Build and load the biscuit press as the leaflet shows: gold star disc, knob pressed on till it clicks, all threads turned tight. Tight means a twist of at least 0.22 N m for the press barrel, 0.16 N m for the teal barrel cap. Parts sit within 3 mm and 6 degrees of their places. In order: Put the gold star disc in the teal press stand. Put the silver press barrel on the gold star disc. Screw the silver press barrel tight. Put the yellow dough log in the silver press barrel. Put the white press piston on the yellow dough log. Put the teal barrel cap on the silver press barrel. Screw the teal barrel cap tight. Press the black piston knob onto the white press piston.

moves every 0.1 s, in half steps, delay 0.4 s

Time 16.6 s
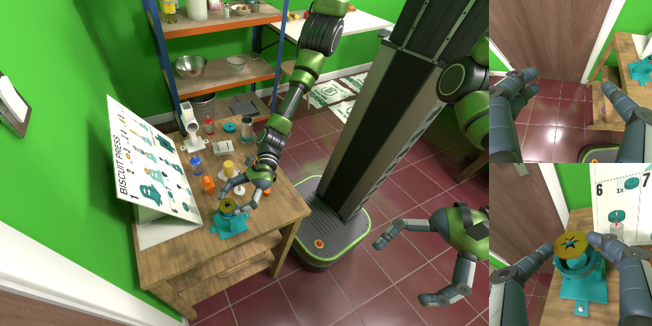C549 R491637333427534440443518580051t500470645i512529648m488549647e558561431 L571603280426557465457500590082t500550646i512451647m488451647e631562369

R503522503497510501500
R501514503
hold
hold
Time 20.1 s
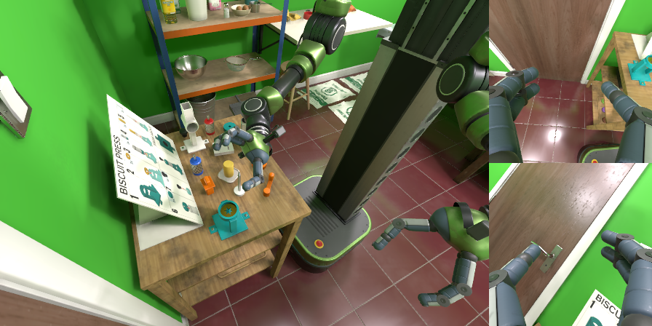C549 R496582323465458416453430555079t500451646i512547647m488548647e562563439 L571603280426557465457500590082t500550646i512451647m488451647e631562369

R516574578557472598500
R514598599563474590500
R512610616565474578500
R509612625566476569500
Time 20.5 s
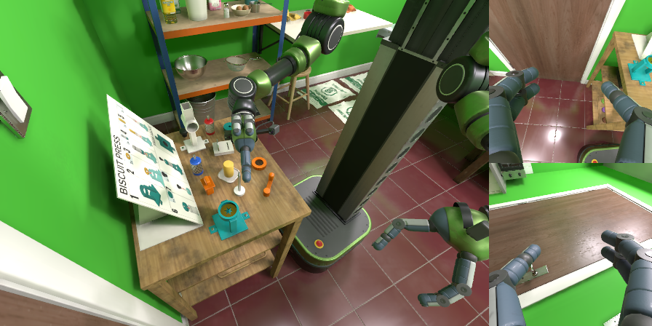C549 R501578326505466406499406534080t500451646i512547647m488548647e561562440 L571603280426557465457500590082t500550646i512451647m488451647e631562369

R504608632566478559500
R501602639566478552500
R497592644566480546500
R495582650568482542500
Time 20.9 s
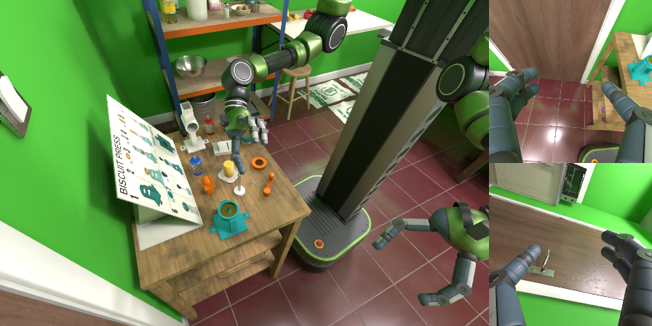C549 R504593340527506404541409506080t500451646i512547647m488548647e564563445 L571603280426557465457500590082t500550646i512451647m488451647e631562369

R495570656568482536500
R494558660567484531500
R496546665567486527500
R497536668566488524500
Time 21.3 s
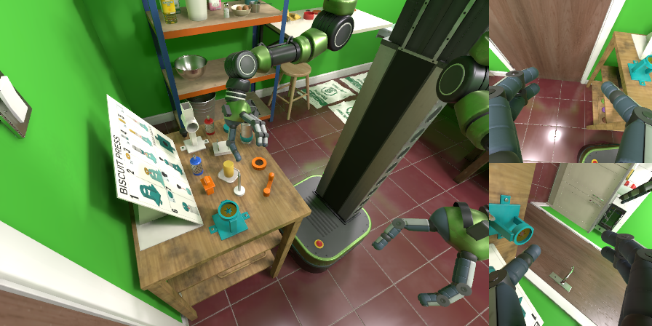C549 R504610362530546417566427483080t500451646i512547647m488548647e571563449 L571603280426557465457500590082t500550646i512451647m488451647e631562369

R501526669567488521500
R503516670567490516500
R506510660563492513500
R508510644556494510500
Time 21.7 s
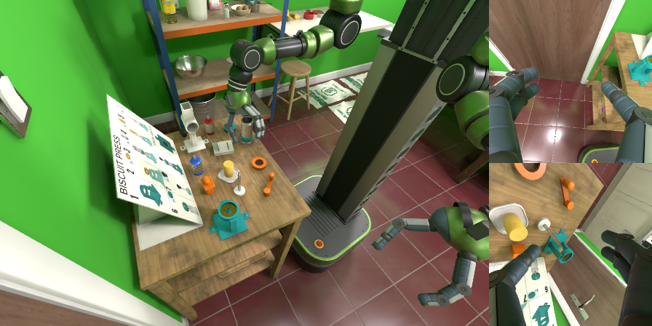C549 R502620387526577442579449467080t500451646i512547647m488548647e578563453 L571603280426557465457500590082t500550646i512451647m488451647e631563369

R509520612545496506500
R509530578531498503500
R507526545518498503500
hold
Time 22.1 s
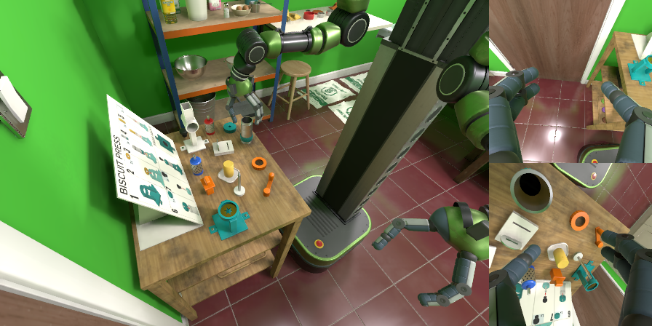C549 R503624414520594473585469457080t500451646i512547647m488548647e585562455 L571603280426557465457500590082t500550646i512451647m488451647e631563369

R501508509504500501500
hold
hold
hold
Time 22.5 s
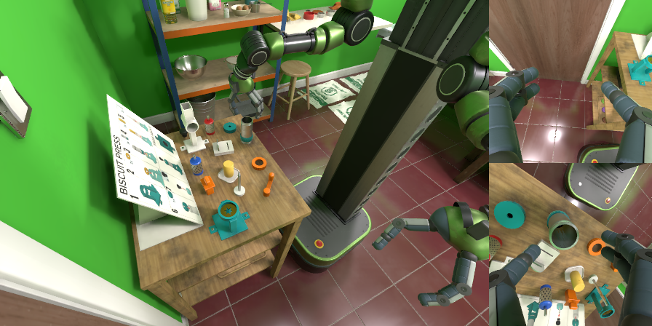C549 R504627427519598489586479454080t500451646i512547647m488548647e588562456 L571603280426557465457500590082t500550646i512451647m488451647e631563369

R500516500t500504500i500497500m500496500
R500534500t500505500i500496500
R498548499t500505500i500496500m500495500
R498554499t500505500i500495500m500495500
R500548500t500505500i500495500m500495500
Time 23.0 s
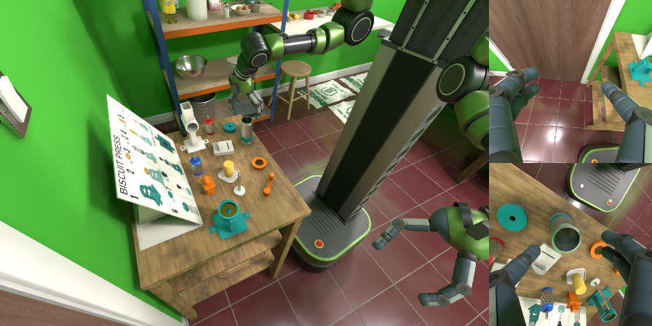C549 R504628427518598490586479454080t500451646i512547647m488548647e588562456 L571603280426557465457500590082t500550646i512451647m488451647e631563369

R502540501t500505500i500495500m500495500
R502528501t500505500i500495500m500495500
R502518501t500505500i500495500m500495500
Rt500505500i500495500m500495500
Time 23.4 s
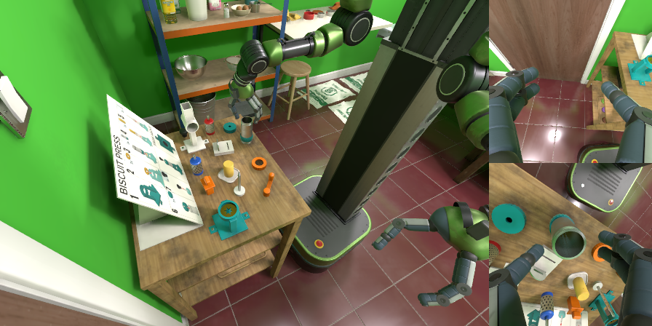C549 R503634427518598490586479454069t500457646i512543647m488543647e587562456 L571603280426557465457500590082t500550646i512451647m488451647e631563369

Rt500505500i500495500m500495500
Rt500505500i500495500m500495500
Rt500505500i500494500m500495500
Rt500505500i500494500m500495500
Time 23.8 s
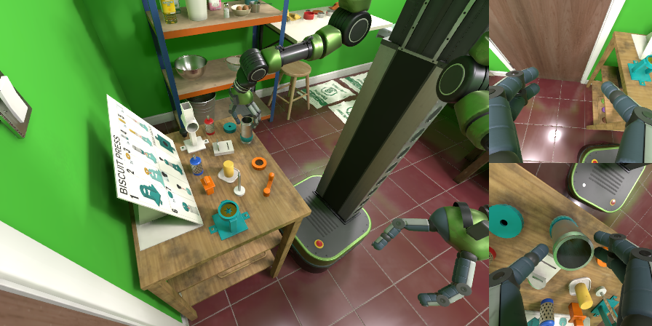C549 R503640427518598490586479454057t500463646i512537647m488538647e586562455 L571603280426557465457500590082t500550646i512451647m488451647e631563369

Rt500505500i500494500m500494500
Rt500500499i500499500m500494500
Rt500503499i500497499m500498499
R502496501t500508498i500493498m500495498
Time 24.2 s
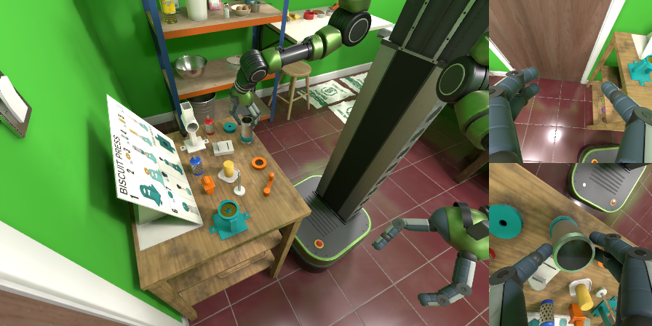C549 R503640427518598490586479454046t500468646i512531647m488532647e586562455 L571603280426557465457500590082t500550646i512451647m488451647e631563369

R500478500t500514497i500490498m500492498
R500452494500498500500t500515496i500489497m500491498
R496428471500486500500m500491498
R494412442500472500500
R487404408500458500500m500490498
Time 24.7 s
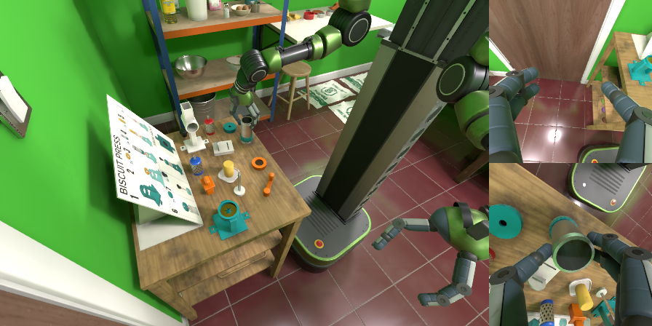C549 R503640427518598490586479454042t500470645i512529647m488528647e586562455 L571603280426557465457500590082t500550646i512451647m488451647e631563369

R483404380500448500500
R480410360500442500500
R479416349501440498500
R479424345501440498500
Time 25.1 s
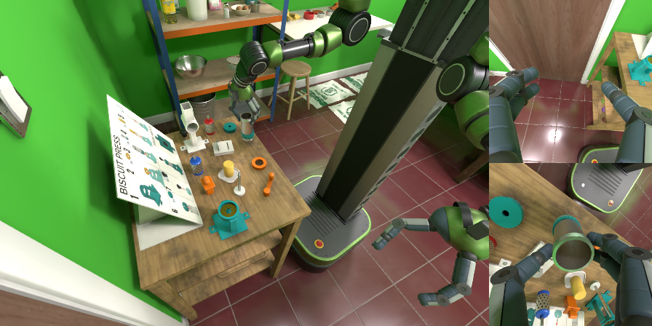C549 R503633425518598491588479457039t500472645i512528647m488528646e586562456 L571603280426557465457500590082t500550646i512451647m488451647e631563369

R480432341498440499500
R480446337498440499500
R479458332498440499500
R478474330498440499500
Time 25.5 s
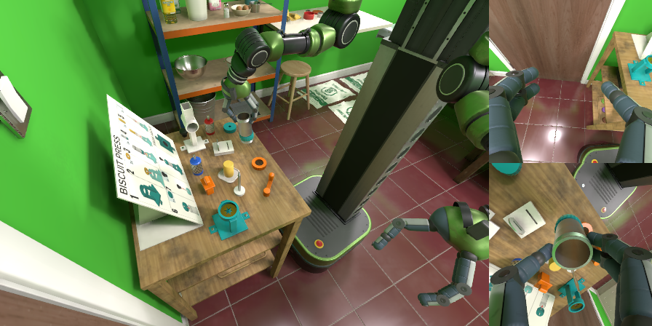C549 R499617404520598498597480486039t500472645i512528647m488528647e575563453 L571603280426557465457500590082t500550646i512451647m488451647e631563369

R478488330498440499500
R478500330498442499500
R479510332498442499500
R480520343498446499500
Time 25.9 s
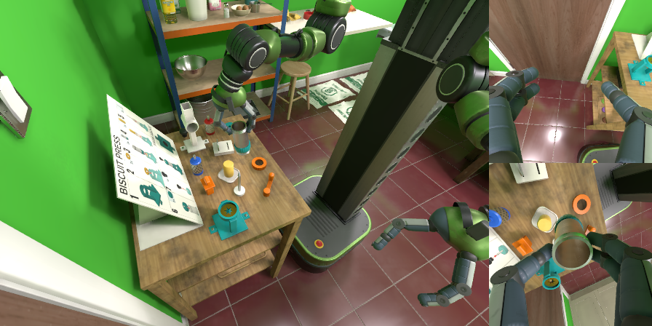C549 R496609379520598505596479518039t500472645i512528647m488528647e561563440 L571603280426557465457500590082t500550646i512451647m488451647e631562369

R483528363497450501500
R487538397497462501500
R491544433497474501500
R495536466497484501500
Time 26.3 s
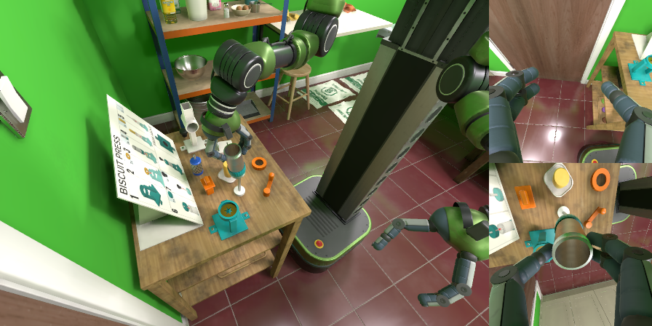C549 R492608352519598511585478547039t500472645i512528647m488528647e549557422 L571603280426557465457500590082t500550646i512451647m488451647e631562369

hold
hold
R499500502
hold
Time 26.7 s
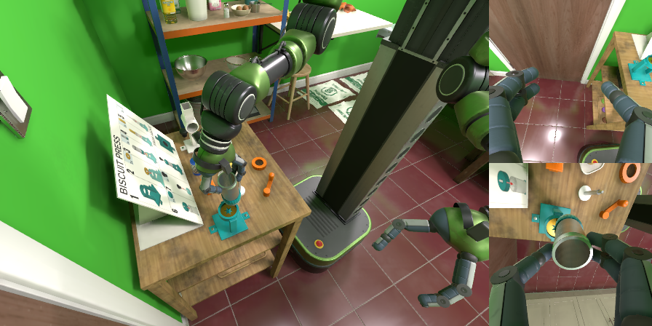C549 R489614333516598515572478566039t500472645i512528647m488528647e542549407 L571603280426557465457500590082t500550646i512451647m488451647e631562369

hold
hold
hold
hold
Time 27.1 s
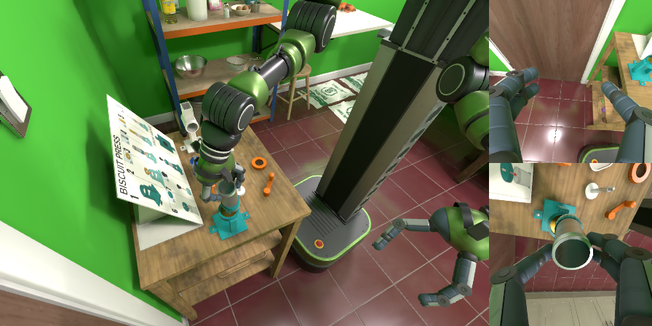C549 R489616331515598515570479568039t500472645i512528647m488528647e541548406 L571603280426557465457500590082t500550646i512451647m488451647e631562369

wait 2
R500498504493500506500
R502496505483500517500
R504498506478500519500
R504500506483500517500
R502504505
R501508503
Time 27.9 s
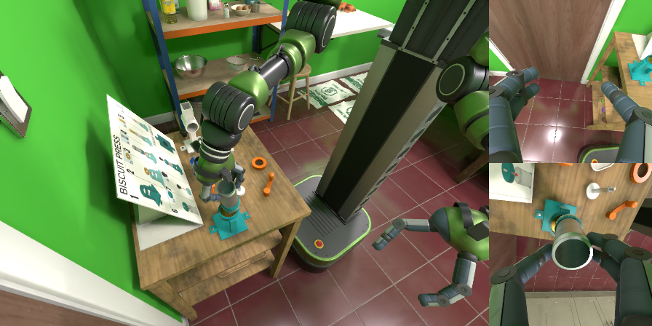C549 R489616331513598514570481569039t500472645i512528647m488528647e542548406 L571603280426557465457500590082t500550646i512451647m488451647e631562369

R501512503
R502514501
R501512503
R501498503
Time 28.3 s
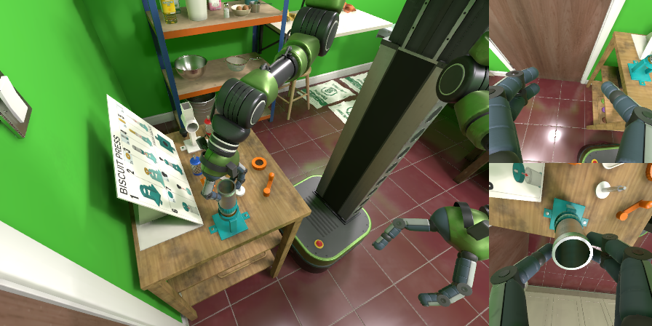C549 R489617331505600505571493570039t500472645i512528647m488528647e546552413 L571603280426557465457500590082t500550646i512451647m488451647e631562369

R500496504t500511498i500488498m500488497
hold
hold
hold
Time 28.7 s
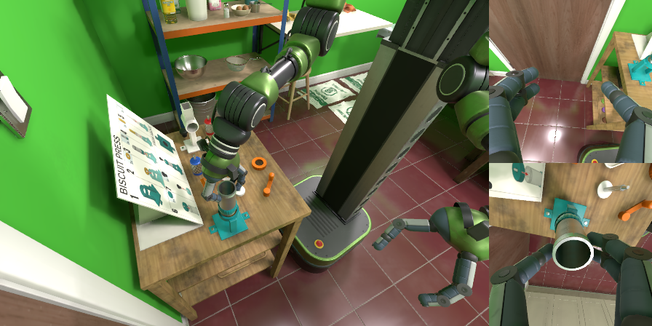C549 R489618331504600505571494570039t500472644i512529646m488529647e546552413 L571603280426557465457500590082t500550646i512451647m488451647e631562369

hold
R503498503498500499500
R503496503495500496500
R503494503493500495500
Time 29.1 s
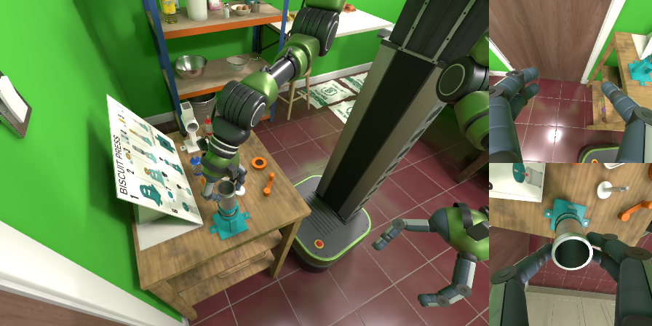C549 R489618331504600505571493570039t500472645i512528647m488528646e546553413 L571603280426557465457500590082t500550646i512451647m488451647e631563369

R501498503
R501504503
R501508503
R501512503t500513497i500490498m500490498
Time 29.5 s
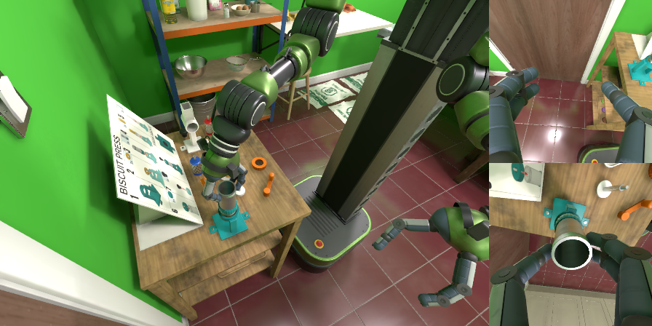C549 R489618331505600504571494570039t500471645i512528647m488528646e547553413 L571603280426557465457500590082t500550646i512451647m488451647e631562369

R501512503
R501498503
hold
hold
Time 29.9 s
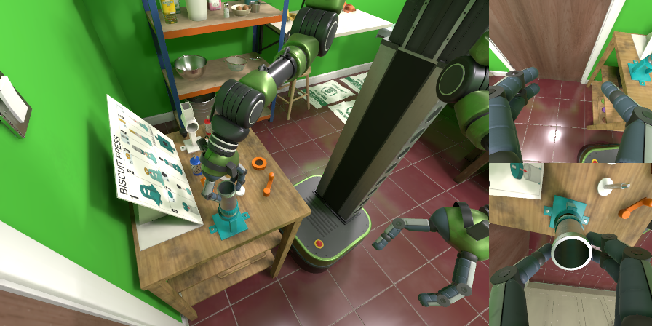C549 R489618331506600502571494570039t500471645i512528647m488527646e547553414 L571603280426557465457500590082t500550646i512451647m488451647e631562369

hold
hold
hold
R503498503
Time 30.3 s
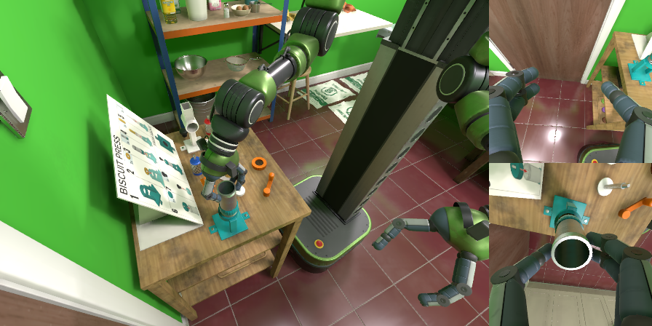C549 R489618331507600502571494570039t500471645i512528647m488528646e546553414 L571603280426557465457500590082t500550646i512451647m488451647e631562369

R502494505501500503500
R502494505500500504500
R501498503
R501504503
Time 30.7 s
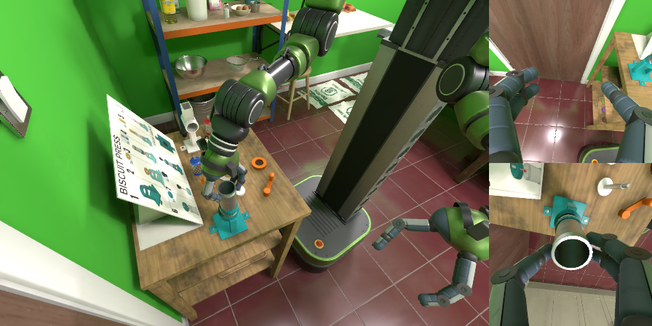C549 R489618331507600502571494570039t500471645i512528647m488528646e547553414 L571603280426557465457500590082t500550646i512451647m488451647e631563369

R502510501
R501512503
R501498503
hold
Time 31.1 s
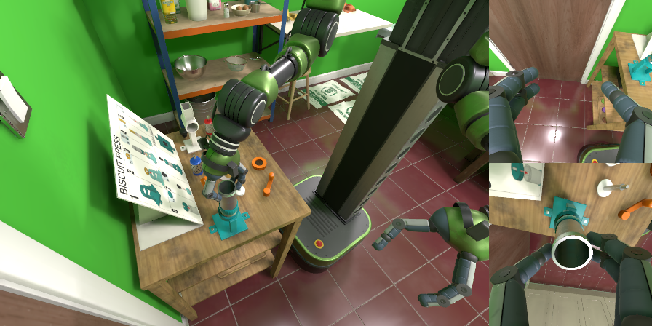C549 R489618332505600502571495570039t500472645i512528647m488528646e547554414 L571603280426557465457500590082t500550646i512451647m488451647e631563369

hold
hold
hold
hold
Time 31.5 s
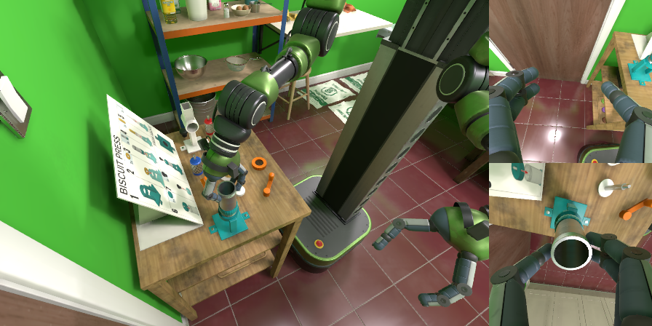C549 R489618331505600502571495570039t500471645i512527647m488527646e547553414 L571603280426557465457500590082t500550646i512451647m488451647e631562369

R499502502512518490500
R497508501523540479500
R497508503522578476500t500512497i500491498m500492498
R498508506513614481500i500491497
R501506509506640489500t500510498m500490497
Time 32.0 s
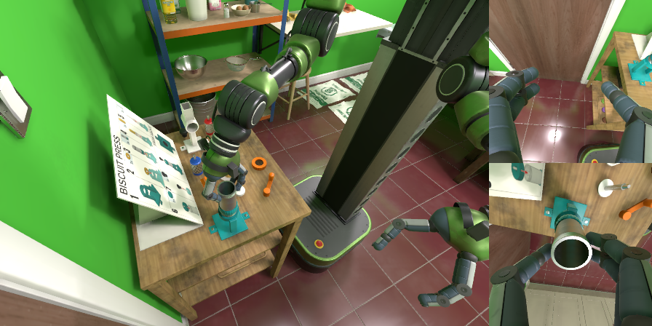C549 R489618331505600502571495570039t500471645i512527647m488527646e547553414 L571603280426557465457500590082t500550646i512451647m488451647e631562369

R503504510502654494500t500511498i500489497m500489497
R505504510501660498500i500488497m500488497
R505504510500660500500
R507504509500662500500
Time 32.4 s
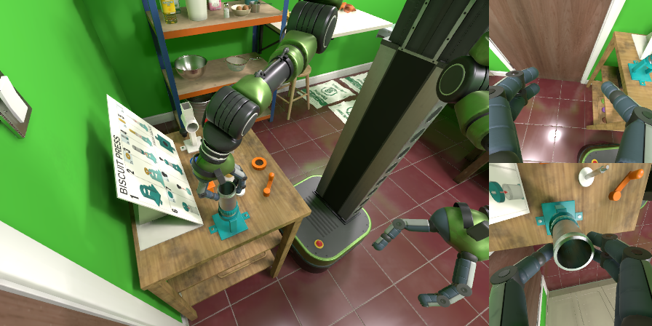C549 R489619331518598506592481534039t500472645i512529647m488529647e542548406 L571604280426557465457500590082t500550646i512451647m488451647e631562369

R508504507501662498500
R508504507501662498500
R509504505499660497500
R509502505499660497500
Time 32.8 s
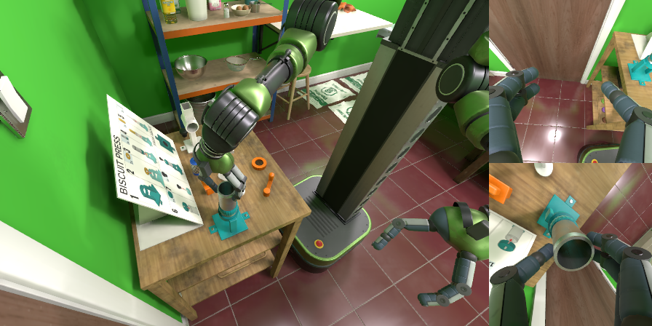C549 R489619332519598492591480464039t500472645i512528647m488529647e540545402 L571603280426557465457500590082t500550646i512451647m488451647e631562369

R507502503499660497500
R508502501499660497500
R508502501499660497500
R507502498496660499500
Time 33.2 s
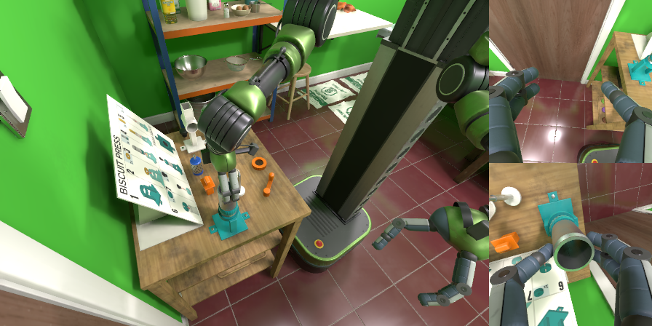C549 R489619332505598480532480407039t500472645i512528647m488528647e538541398 L571603280426557465457500590082t500550646i512451647m488451647e631562369

R505502498496662499500
R505502498496662499500
R503502497496662499500
R501502496496662500500
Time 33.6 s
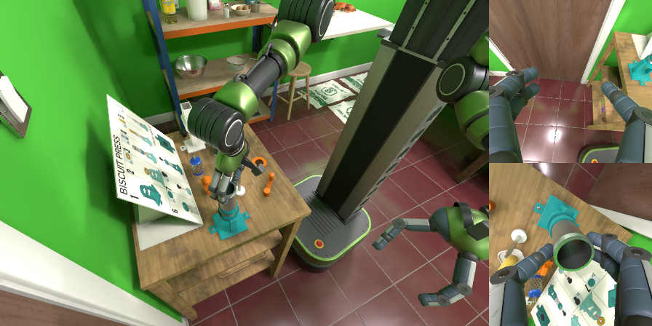C549 R490619332486598484442479421039t500472645i512528647m488528647e535538396 L571603280426557465457500590082t500550646i512451647m488451647e631562369

R501502498496662500500
R499502497497662501500
R498502499497662501500
R498504499497662503500
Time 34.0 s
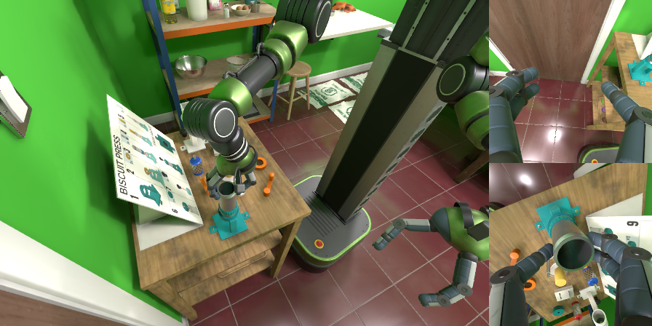C549 R490619332478598500403479492039t500472645i512528647m488528647e534539398 L571603280426557465457500590082t500550646i512451647m488451647e631562369

R497504501497662503500
R497504503497662503500
R497504503497656503500
R497504503499636502500
